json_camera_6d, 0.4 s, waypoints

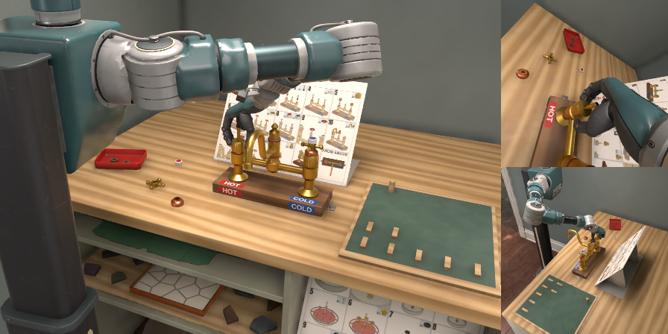R -30 -66 1278, -1 90 43, -76 -29 59, 42, tips 15 18 125, 24 75 126, 7 75 125, -10 40 66, -21 39 59. Base. Camera 1512, 2 -89 -45
{"arm": {"position": [-0.030, -0.066, 1.278], "rotation": [-0.654, 0.321, -0.685, -0.756, -0.293, 0.585], "gripper": 0.042, "thumb": [0.015, 0.018, 0.125], "index": [0.024, 0.075, 0.126], "middle": [0.007, 0.075, 0.125], "ring": [-0.010, 0.040, 0.066], "little": [-0.021, 0.039, 0.059]}, "base": [0.000, 0.000, 0.000]}

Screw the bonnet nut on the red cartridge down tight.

{"arm": {"position": [-0.030, -0.067, 1.280], "rotation": [0.035, 0.441, -0.897, -0.999, 0.000, -0.039], "gripper": 0.043, "thumb": [0.015, 0.018, 0.125], "index": [0.024, 0.075, 0.126], "middle": [0.007, 0.076, 0.125], "ring": [-0.010, 0.041, 0.065], "little": [-0.022, 0.039, 0.059]}, "base": [0.000, 0.000, 0.000]}
